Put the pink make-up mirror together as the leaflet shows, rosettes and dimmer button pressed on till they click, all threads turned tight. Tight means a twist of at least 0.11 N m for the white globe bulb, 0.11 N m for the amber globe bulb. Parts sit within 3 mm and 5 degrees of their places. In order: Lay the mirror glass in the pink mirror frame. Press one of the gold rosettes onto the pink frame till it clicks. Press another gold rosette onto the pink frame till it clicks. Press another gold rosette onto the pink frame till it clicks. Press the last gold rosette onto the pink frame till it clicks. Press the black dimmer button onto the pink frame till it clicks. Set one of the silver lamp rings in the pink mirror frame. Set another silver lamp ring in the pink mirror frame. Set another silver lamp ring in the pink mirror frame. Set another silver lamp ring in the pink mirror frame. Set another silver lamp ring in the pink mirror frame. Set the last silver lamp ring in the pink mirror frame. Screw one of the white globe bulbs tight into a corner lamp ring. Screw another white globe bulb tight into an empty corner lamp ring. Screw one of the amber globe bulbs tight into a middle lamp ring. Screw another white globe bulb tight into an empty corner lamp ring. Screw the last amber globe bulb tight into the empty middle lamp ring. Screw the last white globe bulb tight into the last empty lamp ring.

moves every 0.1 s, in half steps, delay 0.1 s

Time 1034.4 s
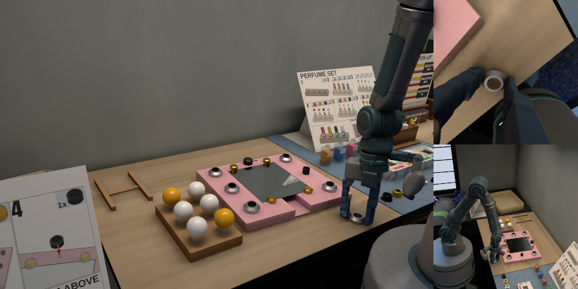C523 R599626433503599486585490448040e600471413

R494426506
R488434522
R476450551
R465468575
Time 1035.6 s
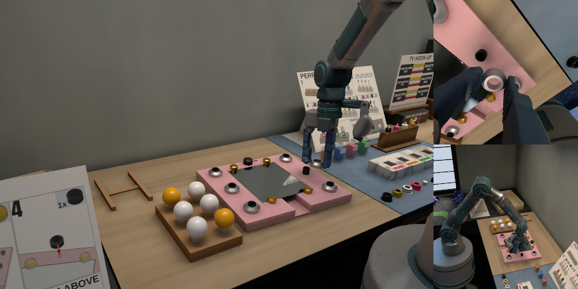C523 R580609476503599486584490447040e592477420

R482516538
R493524514
R500520500
R501508497
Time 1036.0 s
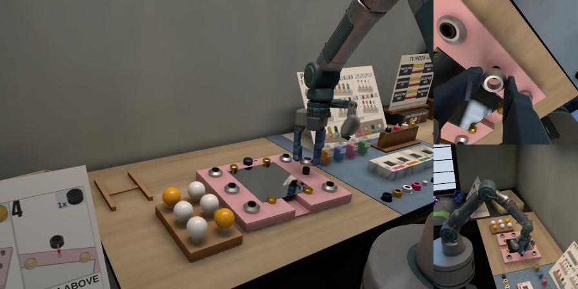C523 R577613482503599486584490447040e591481425

R501502497
hold
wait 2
R502500499
R502504499
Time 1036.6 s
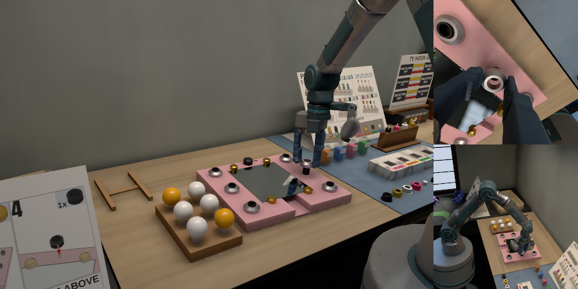C523 R577614482503599486584490447040e591481425

R502508499
R500512500
R499514498
R499516498
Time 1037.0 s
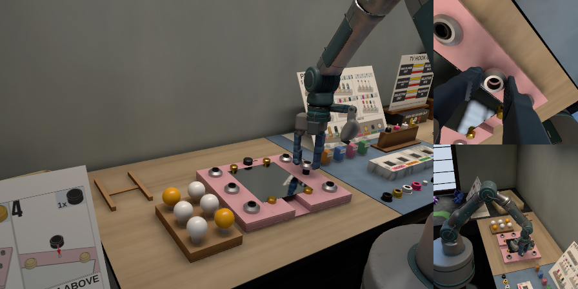C523 R578616482503599486584490447040e590482427

R501510497
hold
hold
hold
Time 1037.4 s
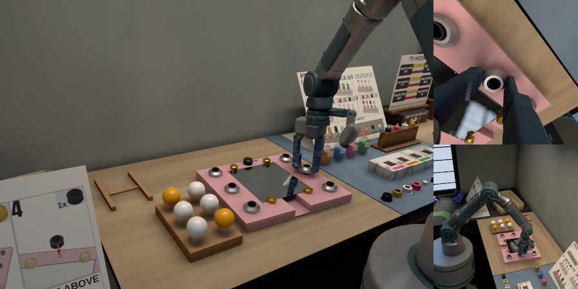C523 R578618482503599486584490447040e590483428

R499504498
R499512498
R499514498
R501508497500502500510
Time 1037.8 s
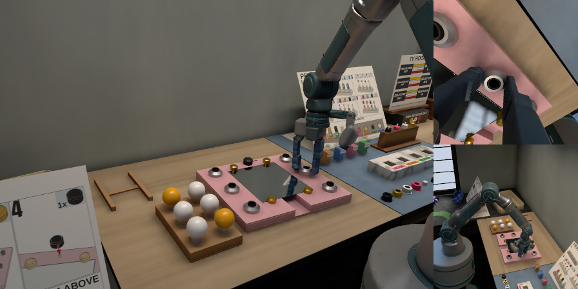C523 R577620482503599486584490447040e590484429

R502502496500502500508
hold
hold
R501498497
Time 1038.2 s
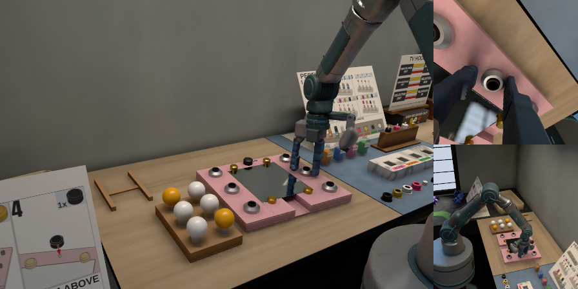C523 R578621481502599486584490446048e590485429

hold
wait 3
R499466498
R496436493502498499514
R477426480503496501500
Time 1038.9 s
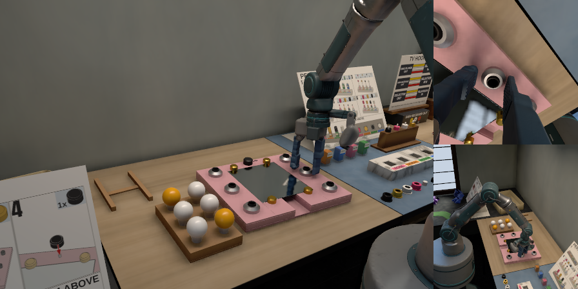C523 R578615481503599487584490447048e591481426

R454444461503494501500
R431464445503492501500
R415480431503490501500
R409486425504490502500
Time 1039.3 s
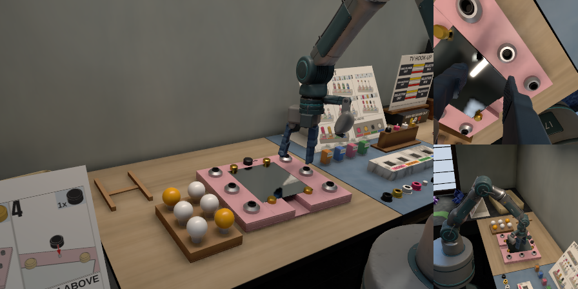C523 R565607471503599489587492451062e586474415

R407488425504490502500
R407486424505488504500
R406488423504488503500
R408486423504488503500
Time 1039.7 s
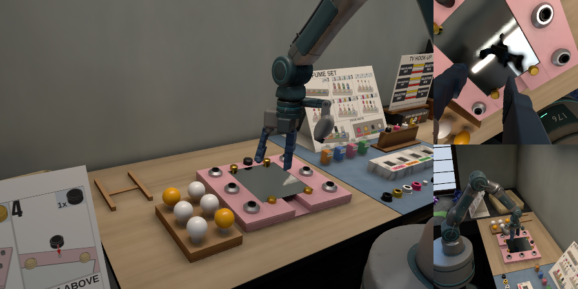C523 R543604454503600494591494459062e578470405

R407488425504490503500
R409488425504490505500
R409488424504488505500
R407486425504488505500
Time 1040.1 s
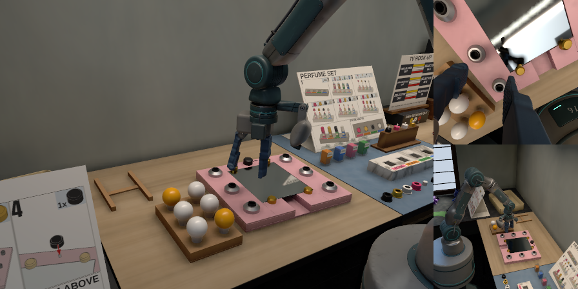C523 R524602439502600498594497466062e571469396

R408486426503488503500
R414490430503490503500
R426496440501492504500
R453510462501494504500
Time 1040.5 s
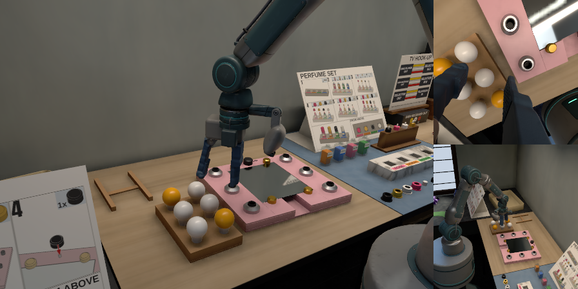C523 R509601427501600500596499472062e565469388

R479524485
R497520497
hold
hold
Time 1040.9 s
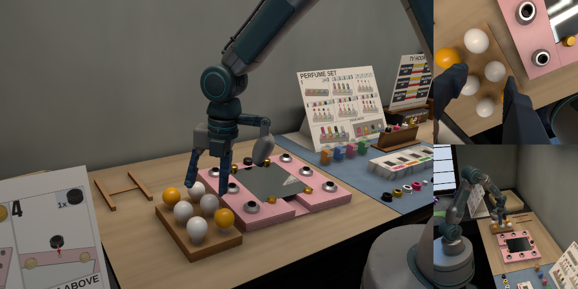C523 R506604425500600500596500474062e561471389

hold
hold
R502498501
R504498501
hold
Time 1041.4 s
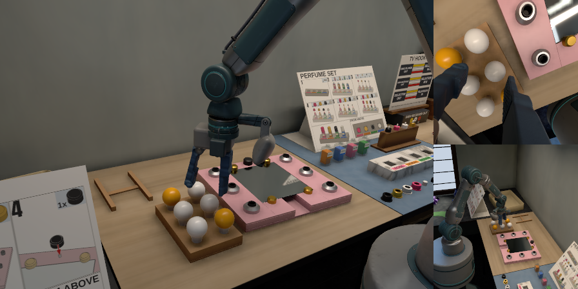C523 R506605426500600500596500474062e562471389

hold
hold
R502518501
R503536503
R503548503
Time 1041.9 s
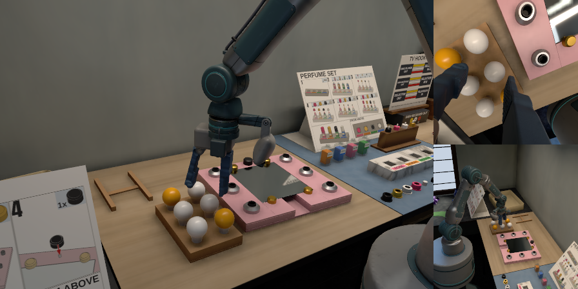C523 R507607426500600500596500474062e559472390

R502544501
R504536499
R504526499
R500512500
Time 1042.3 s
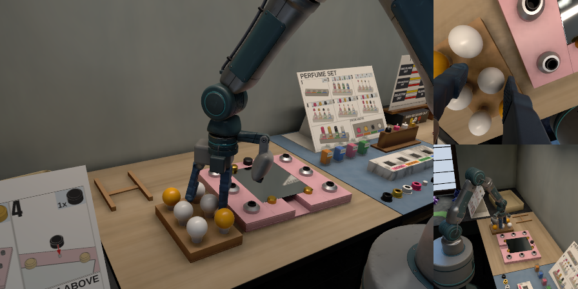C523 R507616426500600500596500474062e555476393

R498502501
hold
R500496500
R502498499500500500472
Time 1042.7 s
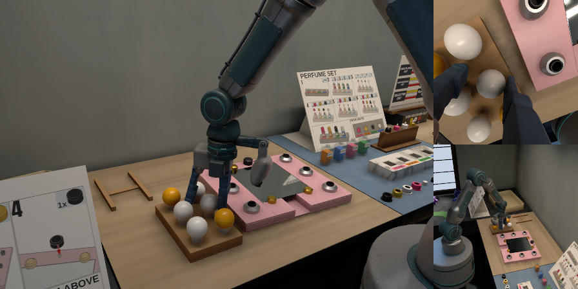C523 R506617426500600500596500474062e555477394

R502498499
hold
hold
hold
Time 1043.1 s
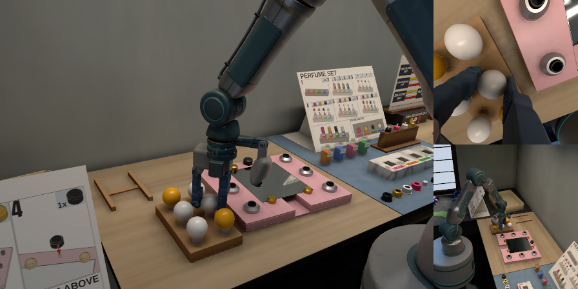C523 R506617426500600500596500474041e554477394

hold
R502464499500500500490
R506430500
R522416504501492502500
R544432511500484500500
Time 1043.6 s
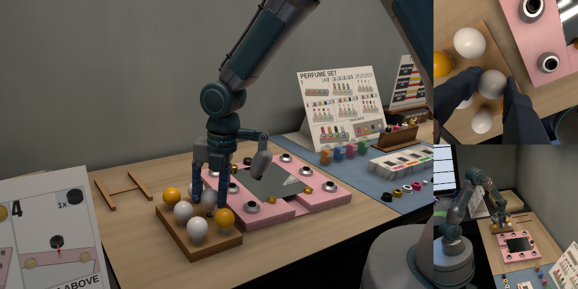C523 R507609427500600500597500474041e561471390

R575458520500472500500
R602478529500462500500
R610492531500458500500
R596500526500464498500
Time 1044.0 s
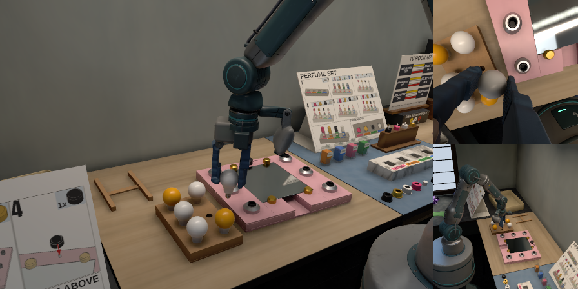C523 R523601431499600500600501496041e574466389

R560516516502476498500
R528528506502490498500
R506522501
R500508500
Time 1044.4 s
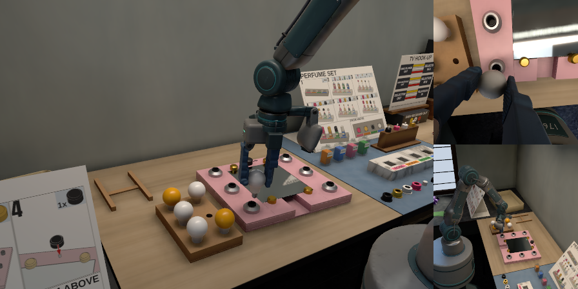C523 R533605434500600500600500510041e575466391

hold
hold
R500500500
R496504504
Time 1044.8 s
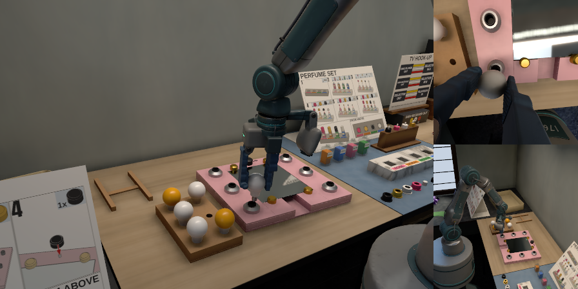C523 R533606434500600500600500510041e575466392

R496510504
R500514500
R502516498
R502516498
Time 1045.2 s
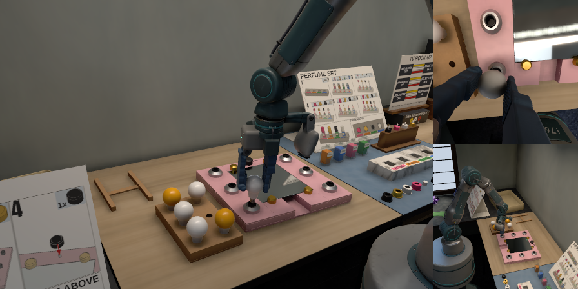C523 R532608435500600500600500510041e573467394

hold
R504504498
hold
hold
R503502488500550498500
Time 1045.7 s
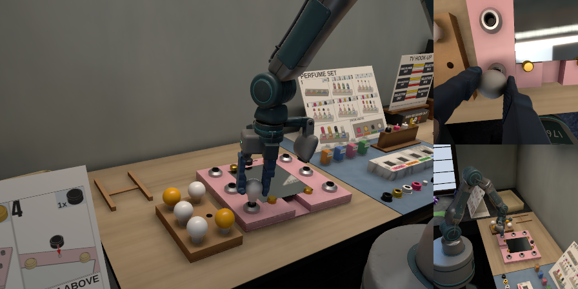C523 R532610435499600500600501510041e572468394

R502502480498600498500
R498502476498624500500
R494502477498626500500
R489502481497628499500
